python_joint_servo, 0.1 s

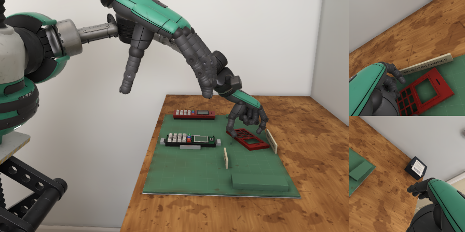R joints 5 121 33 119 102 -66 46, 496 -249 256, 0 0 -100, 100 0 0, 96, tips 15 -12 123, 21 106 124, 4 106 125, -13 107 122, -28 104 102. L joints 120 32 -119 83 68 -61 82, 683 177 25, 0 0 -100, -93 -36 0, 41, tips 15 -9 117, 15 -85 118, 6 -44 74, -10 -40 66, -22 -39 59. Torso joints 151. Base. Camera 540 -726 365, -6 95 -31, 100 7 0
right.servo_j([0.095, 2.115, 0.583, 2.071, 1.776, -1.146, 0.811])
right.gripper.move(0.096)
right.move_thumb(0.015, -0.012, 0.123)
right.move_index(0.021, 0.106, 0.124)
right.move_middle(0.004, 0.106, 0.125)
right.move_ring(-0.013, 0.107, 0.122)
right.move_little(-0.028, 0.104, 0.102)
left.servo_j([2.091, 0.560, -2.070, 1.441, 1.179, -1.070, 1.424])
left.gripper.move(0.041)
left.move_thumb(0.015, -0.009, 0.117)
left.move_index(0.015, -0.085, 0.118)
left.move_middle(0.006, -0.044, 0.074)
left.move_ring(-0.010, -0.040, 0.066)
left.move_little(-0.022, -0.039, 0.059)
torso.move(0.151)
base.move(0.000, 0.000, 0.000)

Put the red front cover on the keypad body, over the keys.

left.servo_j([2.080, 0.561, -2.073, 1.445, 1.165, -1.064, 1.437])
left.move_thumb(0.016, -0.009, 0.117)
left.move_index(0.015, -0.086, 0.118)
left.move_little(-0.021, -0.039, 0.059)
